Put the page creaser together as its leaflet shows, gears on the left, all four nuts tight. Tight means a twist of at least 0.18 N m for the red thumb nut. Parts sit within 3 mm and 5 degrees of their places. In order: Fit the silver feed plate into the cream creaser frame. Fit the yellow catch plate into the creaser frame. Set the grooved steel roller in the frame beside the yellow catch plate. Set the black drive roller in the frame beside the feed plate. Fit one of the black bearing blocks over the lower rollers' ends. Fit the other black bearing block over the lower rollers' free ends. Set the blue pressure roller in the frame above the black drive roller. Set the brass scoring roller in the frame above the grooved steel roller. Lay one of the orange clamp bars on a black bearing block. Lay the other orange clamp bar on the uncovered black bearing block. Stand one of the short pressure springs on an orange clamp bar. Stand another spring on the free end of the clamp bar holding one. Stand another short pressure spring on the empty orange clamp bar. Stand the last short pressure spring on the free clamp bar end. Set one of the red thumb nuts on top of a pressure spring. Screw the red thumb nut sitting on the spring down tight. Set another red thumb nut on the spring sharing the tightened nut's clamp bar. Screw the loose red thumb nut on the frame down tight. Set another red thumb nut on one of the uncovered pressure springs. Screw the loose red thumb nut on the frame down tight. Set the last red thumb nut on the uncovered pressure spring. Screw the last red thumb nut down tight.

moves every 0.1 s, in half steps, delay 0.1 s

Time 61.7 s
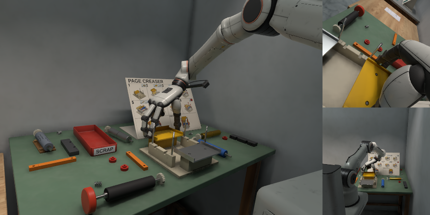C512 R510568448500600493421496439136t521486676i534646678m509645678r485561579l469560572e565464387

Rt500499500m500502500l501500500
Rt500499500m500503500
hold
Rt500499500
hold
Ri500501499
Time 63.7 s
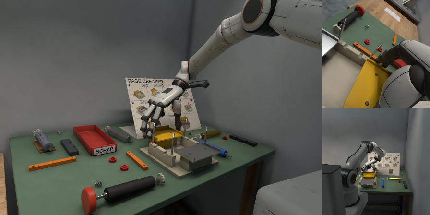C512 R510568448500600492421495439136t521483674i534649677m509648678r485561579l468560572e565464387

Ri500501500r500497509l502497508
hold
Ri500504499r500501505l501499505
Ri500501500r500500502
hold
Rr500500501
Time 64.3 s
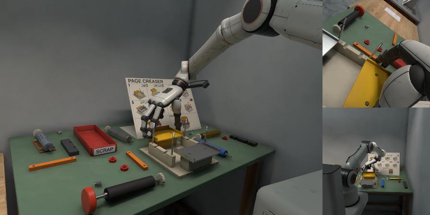C512 R510568448500600493421495439136t521483675i534649677m509648678r486558590l469556582e565464387

hold
R501496498
R504490501
R508480503
R511468506r500500501l501500501
R512460507t500501500r500499502l501499502
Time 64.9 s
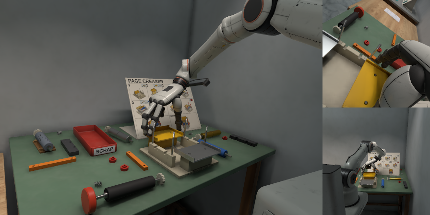C512 R511565448500600493421495439136t521483675i534649677m509648678r486558590l469556582e565464387

R512458507r500500502
R514462505r500500502
R508476503l500500501
hold
hold
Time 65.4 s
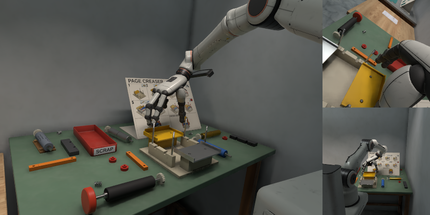C512 R514556450500600493421495439136t521484675i534649677m509648678r486557593l470555584e567460386

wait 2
Ri499500500m500499500
Ri496500500m499476498
Ri492500500m498437479
Ri490500499m499421444
Ri492500499m501445435
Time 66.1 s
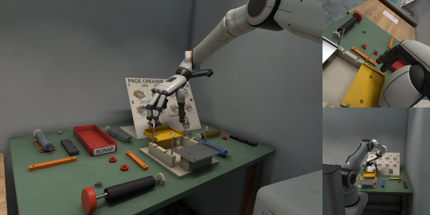C512 R513557450500600493421495439135t521484675i531649677m508632677r486557593l470555585e567461386

Rm502479452
hold
hold
hold
hold
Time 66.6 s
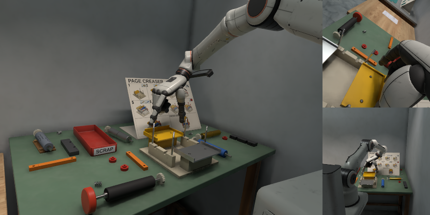C512 R513557450500600493421495439099t521484675i521648676m509562606r486557593l470555585e567461386

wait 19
R500478490502506501500t500509502i500491502
R498454483506512502500t500515502i500485502
R494426475508518503500t500517502i500483502
R489412469509524505500t500513500i500487500
R481410472511528506500t500511500i500489500
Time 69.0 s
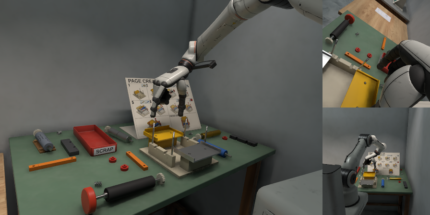C512 R512545447498600497415496448075t521501677i521631678m509562606r486557593l470555585e569449380

R472416478511530506500t500511500i500489500
R463434489512532504500t500505500i500496500m500500499
R454450497512532504500t501516500i501485500m500500496r500500498l500501498
R445470505512532504500t500502500i500497500m500499500r500500501l501500500
R439488516513532503500m500500501
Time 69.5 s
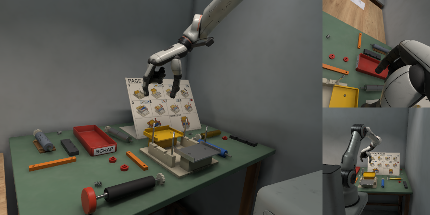C512 R501527444495599509403497476049t522518677i522614678m509562604r486557592l470556584e572429362

R431510527514532501500t499497500m500500502l500500501
R426528536514532501500
R424544542514530501500t500501500
R427552545514526501500
R430560544514522501500
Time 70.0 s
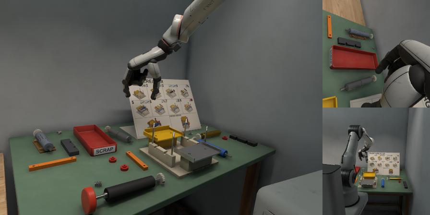C512 R484532453500598519400499503053t521515677i522617678m509562605r486557594l470556585e564430361

R434566545513520500500
R436570546513520500500
R439570546513518500500
R443574544511516499500
R446574544510516500500
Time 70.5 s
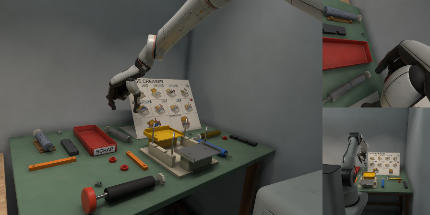C512 R465552468508596527403501525053t521515677i522617678m509562605r486557594l469556585e550446369

R448572543510514500500
R452570542508512499500
R464554530508510499500
R477538520507506501500
R490518510506502502500
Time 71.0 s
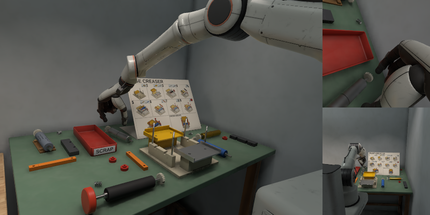C512 R453569479513595530407501537053t521515677i522617678m509562605r486557594l469556585e539470375

hold
hold
hold
R505520506
R507540513
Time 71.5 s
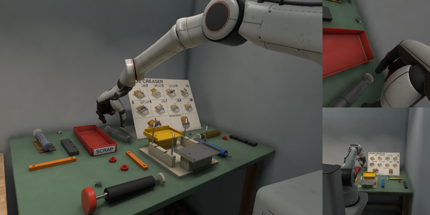C512 R452571479513594532407500538053t521515677i522617678m509562605r486557594l469556585e538474375

R509544512
R507530508503500500500
R505520504
R506516499
R511508496
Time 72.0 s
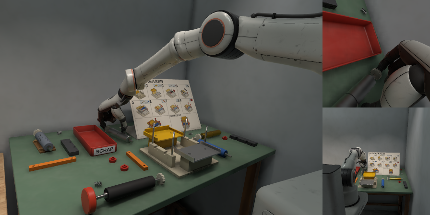C512 R453581482513594532407500538053t521515677i522617678m509562605r486557594l469556585e537482377

R516502489
R518502486
R518502484i500498500
R518502484t501502500r500500499
R519502485t502506500i501493500m500500497r500500497l501500497
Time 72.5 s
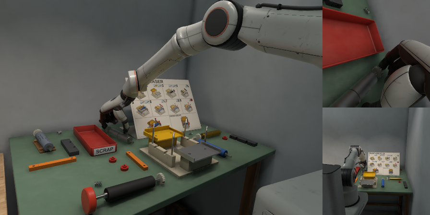C512 R456581479513594533407500538053t520516677i521619678m509562605r486557594l469556585e538476377

R518502486t502510499i501490499m500499495r500500496l501501496
R517502485t502505500i501493500r500500496
R514502488t502504500i501494500m500500495r500500496l501501496
R511502489t502501499i500496500m500500495r500500496
R510502490t502499499i500497500r500500496l500500497
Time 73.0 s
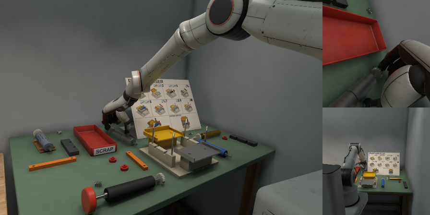C512 R459581477513593533407499538039t520526676i522613678m509562599r486557588l470557579e540470376

R509502492t501497499i500499500m500501498r499501498
R511502493m500501501r499501500l500500501
R512502491t500497500i500499500m500500503r500501502l500500502
Rm500500504r500500503l501499503
Rm500500503r500500503
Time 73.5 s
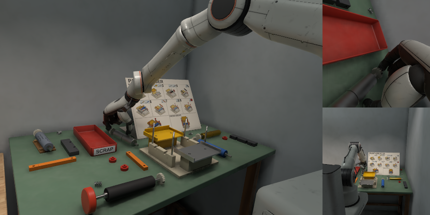C512 R461581475513594533407499538043t521524675i521614678m509562598r486558587l469557579e540468375

Ri501498500m500500503l501499502
Rt500498500r500500502l500500502
R504500498
R498496499m500500501
R494488501t500496501i500501500m500500504r500500503l500500502
R486476505t500494502i500504500
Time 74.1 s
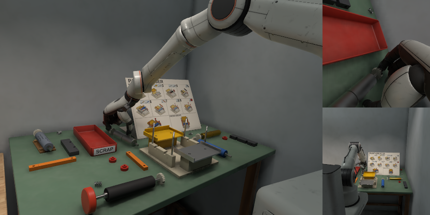C512 R460581475513594532407500538045t521522675i521614678m509562602r486558591l470556582e540468375

R481462508i500504500
R482446506i500502500l501500501
R486432505
R493436502
R498456499r500499500
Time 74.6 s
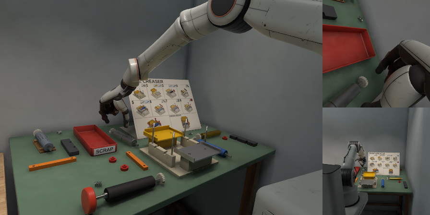C512 R456568477513594533407500538052t521516677i521617678m509562606r486558594l470556584e540466374

R501476498
hold
R503498500
hold
hold
Rt500497500i501505501m500500505
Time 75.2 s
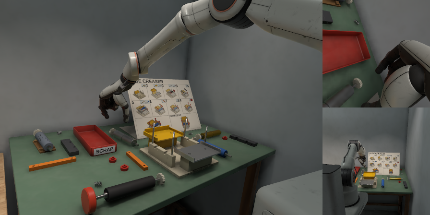C512 R455564477513594532407500538052t521516677i521617678m509562606r486557594l470556584e540464373

Rt500487501i505515502m499502528
Rt500477500i507520501m498531558
Rt500474498i508524498m500577563
Rt500482497i508516497m501574539
Rm502553511
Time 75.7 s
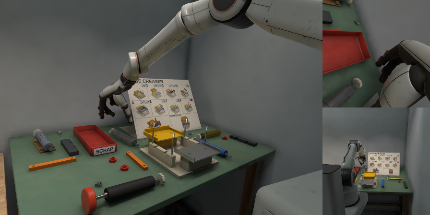C512 R455564477513594532407500538118t521489676i529644678m507613675r486557594l470556584e540464373

Rm501522500
hold
hold
hold
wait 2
R510498490499506502500t500507502i500495501m500498500
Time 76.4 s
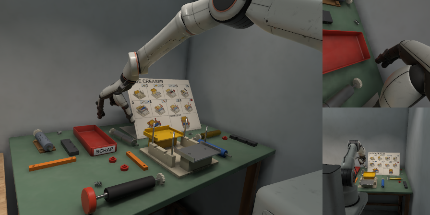C512 R455564477513594532407500538136t521485675i534649677m509649678r486557594l470556584e540464373

R519498479498514503500t500513502i500489501m500493500
R525498471498520503500t500517501i500485501m500488500
R529500467498524503500i500488500m500488500
R531502466498526503500t500509500i500489500m500488500
R530500468498526503500t500511500i500489500m500488500
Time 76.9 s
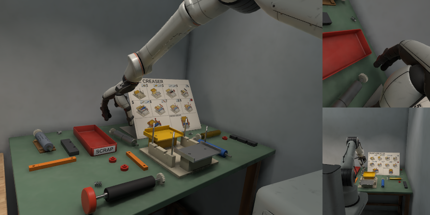C512 R461565470515595528415498553110t521503677i533631678m509636678r486557594l470556584e541456369

R529500469498526503500t500514500i500488500m500488500
R526500470498526503500t500511500i500489500m500488500
R526500470498528503500t500510500i500488500m500488500
R528500471499528502500t500509500i500488500m500488500
R527502472499530504500t500509500i500488500m500488500
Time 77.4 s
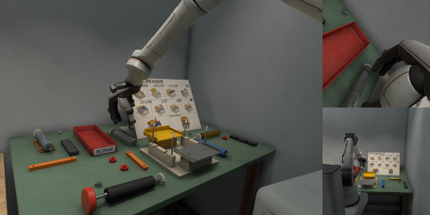C512 R468565461516596522431495572074t521519677i533612678m509616678r486557594l470556584e543447363

R525502474499530504500t500509500i500488500m500488500
R524502476499530504500t500509500i500495500m500488500
R522502479499532504500t500509500i500495500m500495500
R519500479502532504500t500503500m500495500
R518500481502530504500t500499500i500499500m500499500
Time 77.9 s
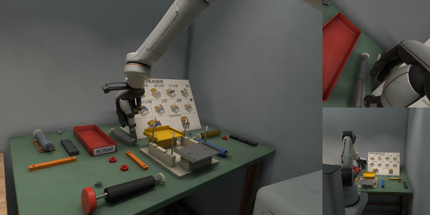C512 R473566454516597516455493589045t521533677i533599678m509601678r486557594l470556584e542443359

R517502485499530504500t500504499i500497499m500496499r500500499l500500499
R515502487499530504500t500502500i500499500m500499500r500501500l500499500
R511502489502530504500t500503500i500498500m500498500
R510502490502530504500t501507499i500496500m500496499r500501497l500500498
R509502492502530504500t501500500i500501500m501500500r500500501l501500500
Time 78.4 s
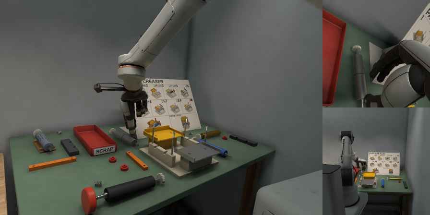C512 R476567450514598513482490598040t521536677i533596678m509597678r486557593l470555584e540443356

R508502493502530504500t500498500m500501500r500499501l500500501
R505502496502530504500
R501502498502530504500
R500502500504530505500
R498500503504530505500
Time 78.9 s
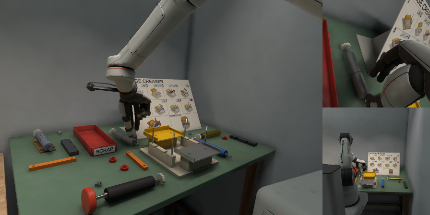C512 R477568449513599511512488599041t522535676i533598678m509597678r486557594l469555585e536447356

R497502508505530504500
R494502511505530504500
R493500509503528502500
R490500513503528502500
R489502514505528504500
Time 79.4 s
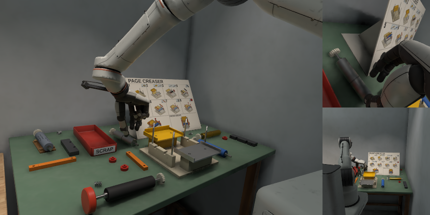C512 R475569452512599511540485590041t522535676i533598678m509597678r486557594l469555585e530456357

R486502517505530504500
R485500519505528504500
R485502519506526502500
R486502517506522502500
R490502513503516502500
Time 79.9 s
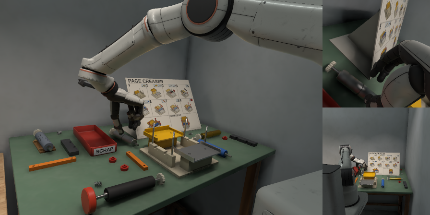C512 R471570457512598513563483575041t522535676i533598678m509597678r486557594l469555585e524474361

R495498509502510501500
hold
hold
R503498500
hold
R504508498500502500500
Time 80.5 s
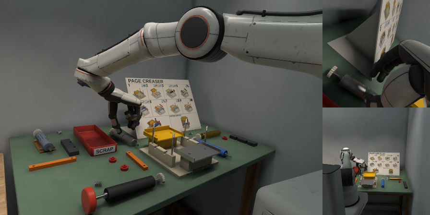C512 R469570459512598513568482571041t522535676i533598678m509597678r486557594l469555585e522485362

R504526498500504500500
R502538497500504500500
R501536498500504500500
R501524498
R504518498
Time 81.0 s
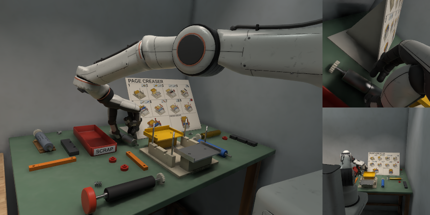C512 R469577459513598512570482569041t522535676i533598678m509597678r486557594l469555585e521495363

R503510500
hold
hold
hold
hold
R504500498
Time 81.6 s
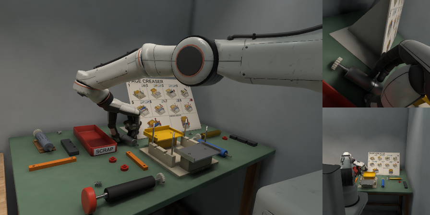C512 R469580459513598512570482569041t521535676i533598678m509597678r486557594l469555585e521498363

hold
hold
Rt500504500i500495500m500496500
hold
Rt500504500i500495500m500496500
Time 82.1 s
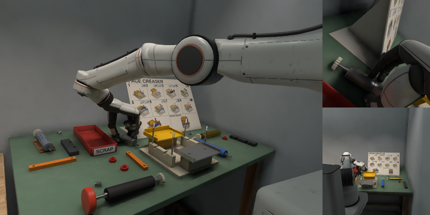C512 R469580459513598512570482569037t521537676i533595678m509595678r486557594l469555585e521498363

Rt500504500i500495500m500496500
Ri500498500m500496500
Rt500503500i500500499m501500500
Rt500499500i500498500m501500500
Rt501512497i499492498m500494498r500501498l501501498
R504500498t502526492i498484496m499486495r500500496l501501496
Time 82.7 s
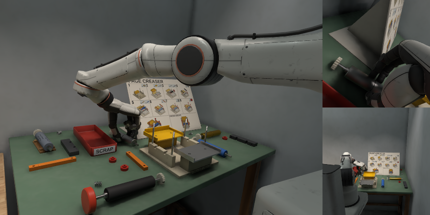C512 R469580459513598512570482569030t521541676i534592678m509592678r486557594l469555585e521498363

Rt504537486i497479493m498481492r500500496
Rr500500496l501501496
R502500497t504536486m499482492r500500496l501501496
Ri497479493r500500496
R504502498t504535487r500501496l500501497
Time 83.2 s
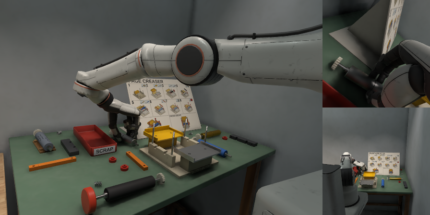C512 R469580459513598513570482569025t521544676i533590678m509590677r486557587l470557578e521498363

Rr499501496l500501497
hold
Rr499501496l500501497
hold
hold
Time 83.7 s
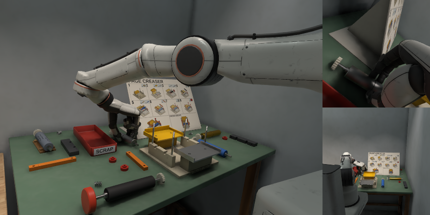C512 R469580459513598513570482569025t521544676i533590678m509590677r486558582l469559574e521498363

R502490497r500502499l500501499
R502482497
R502462497
R504442495499504504500r500502499
R511424489493512512500
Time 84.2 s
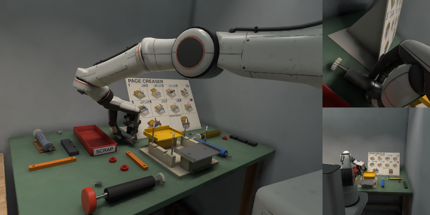C512 R469576458513598512571482569025t521544676i533590678m509590677r486560580l469560573e521494363

R526422482486518517500
R534424479484522521500
R536432477483524522500
R534436479484524523500
R534440479486524522500
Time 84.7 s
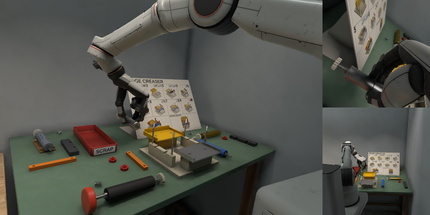C512 R475558453495600500584504555025t521544676i533590678m509590677r486561579l469560572e528470364

R534442479484526521500
R533446480484526521500
R533450480486526522500
R533450480486526522500
R532452482486528522500
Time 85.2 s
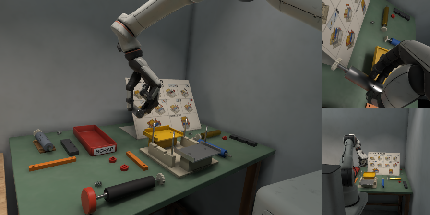C512 R482544447473596491591529530025t521544676i533590678m509590677r486561579l469560572e539451364

R531456483487526520500
R529458482485526519500
R530458481485528519500
R531462483485528519500
R529464482485528519500
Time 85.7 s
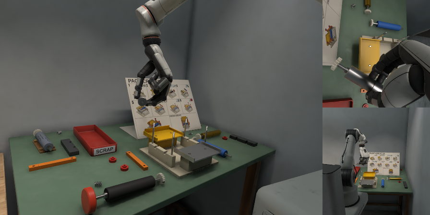C512 R488534442454588490588547505025t521544676i533590678m509590677r486561579l469560572e551439362

R528466484485526519500
R528468484485526519500
R527470485485528519500
R525472484485528519500
R525474484485526516500
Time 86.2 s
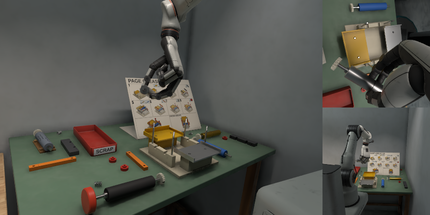C512 R494525438435575495573562472025t522544676i533590678m509590677r486561579l469560572e561430359

R525476484485526516500
R524478486484528518500
R524478486482528516500
R524478486483528515500
R521482486483526515500
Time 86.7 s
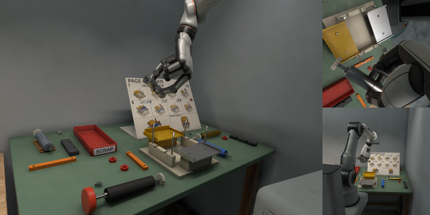C512 R499519434423564505551566445025t522544676i533590678m509590677r486561579l469560572e570424355

R519484485482526516500
R521484486483526515500
R521486486482528514500
R518486486481528515500
R517488488481526515500
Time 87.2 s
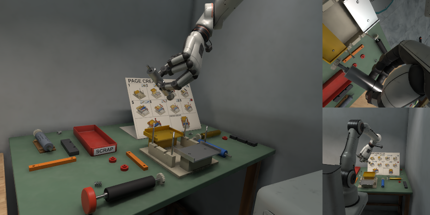C512 R503515431418555516527561426025t522544676i533590678m509590677r486561579l469560572e577420351

R517488488482526514500
R517492488482526514500
R517492488482526514500
R516494489481526515500
R516494489481526515500
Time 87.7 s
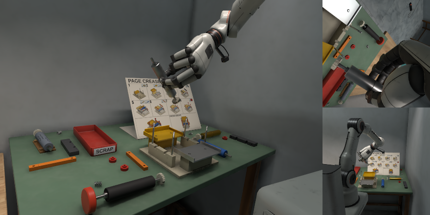C512 R507513429417547530494546412025t522544676i533590678m509590677r486561579l469560572e582418347

R516494489480526512500
R516496489480526512500
R513498490479526514500
R512498491479526514500
R512500491479526514500
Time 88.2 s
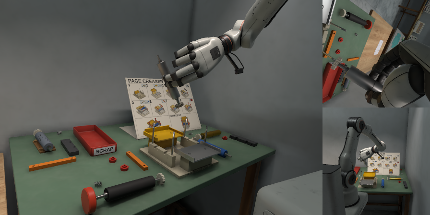C512 R511513427421544543465526410025t522544676i533590678m509590677r486561579l469560572e586416344

R513500493479524514500
R513502493479524514500
R512502491480526512500
R511504493479526514500
R512504494479524514500t502536486
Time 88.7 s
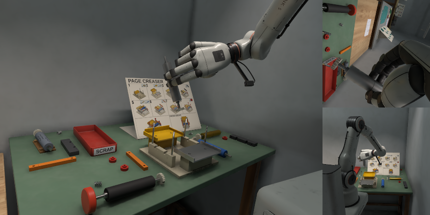C512 R514514426427544553442502419025t522544676i533590678m509590677r486561579l469560572e588415342

R511508496477524513500
R509508495477526513500
R509510495477526513500
R511510496477524513500
R510512497477524513500
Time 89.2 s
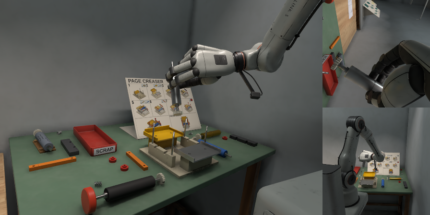C512 R517518426435548560425477438025t522544676i533590678m509590677r486561579l469560572e589414341

R510514497477524513500
R508514499477524513500
R508516499477524513500
R508518499476524512500
R507520501476524512500
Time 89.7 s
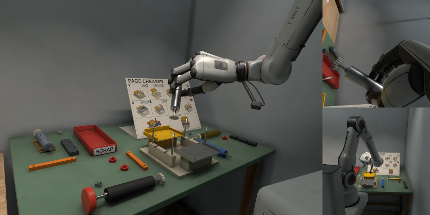C512 R519523426444554562418456464025t521543676i533590678m509590677r486561579l469560572e589415342

R506522502477524513500
R507524501477524513500
R508526503476524512500
R505528504477524510500
R504530505477524510500
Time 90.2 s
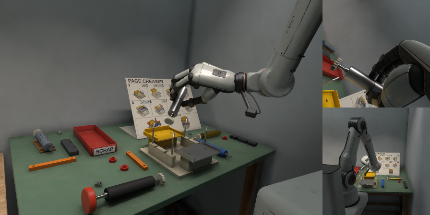C512 R521531428451563560419441496025t521543676i533590678m509590677r486561579l469560572e588416346

R506534505476524512500
R505536506477524510500
R504540508477526510500
R503542510477526510500
R503546510477526510500
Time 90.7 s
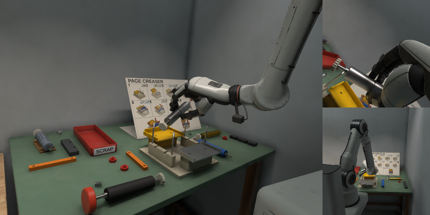C512 R522543430458572556429436529025t521543676i533589678m509590677r486561579l469560572e584420352

R501548511477526510500
R501546511478524508500
R501526506488514506500
hold
R502494497i498481493
